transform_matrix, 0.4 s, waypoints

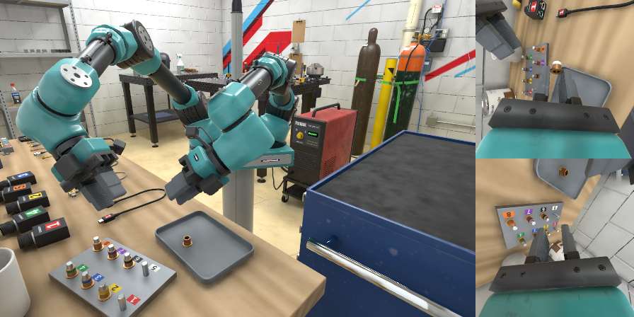R 790 -379 1000, 42 54 -73, 11 76 64, 25. L 747 -261 975, -2 -81 -59, -47 53 -71, 19. Camera 1264 -222 1250, -92 16 -37, 17 99 0
right matrix: -0.902 0.110 0.417 0.790 0.344 0.765 0.545 -0.379 -0.259 0.635 -0.728 1.000; gripper: 0.025
left matrix: -0.881 -0.472 -0.018 0.747 -0.266 0.527 -0.807 -0.261 0.390 -0.707 -0.590 0.975; gripper: 0.019

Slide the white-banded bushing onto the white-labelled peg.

right matrix: -0.890 -0.193 0.413 0.780 0.097 0.805 0.585 -0.372 -0.445 0.561 -0.698 1.002
left matrix: -0.741 -0.671 0.000 0.740 -0.296 0.326 -0.898 -0.255 0.603 -0.666 -0.440 0.982; gripper: 0.000
